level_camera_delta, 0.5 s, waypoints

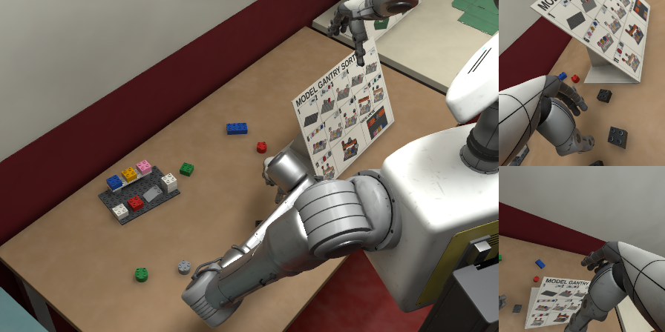R 278 805 1130, 0 100 0, -37 0 93, 104, tips 9 -10 133, 25 112 135, 7 113 135, -11 113 131. L 157 1211 1024, 0 100 0, 10 0 -99, 44, tips 14 -20 134, 26 -81 135, 7 -81 135, -11 -43 71. Base. Camera 1306, 5 74 67, 100 -7 0

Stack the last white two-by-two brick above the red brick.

R501500500500500500500 L675531461499539500501t500500500i500500500m500500500r500500500 B500500500
